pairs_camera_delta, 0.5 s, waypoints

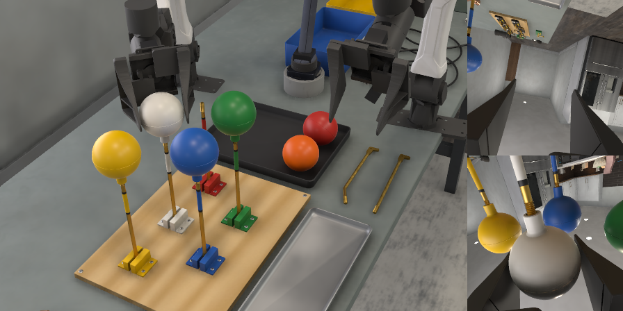R -115 -57 1061, 23 58 -78, 97 -18 16, 75. L 191 -53 1009, -44 81 -38, 87 28 -41, 75. Camera 842, -4 -80 -60

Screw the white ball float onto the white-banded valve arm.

R: position x=-6 y=-11 z=+15 rotation rx=+0.4 ry=+0.2 rz=+0.1 | L: position x=+0 y=+0 z=+0 grip=-1
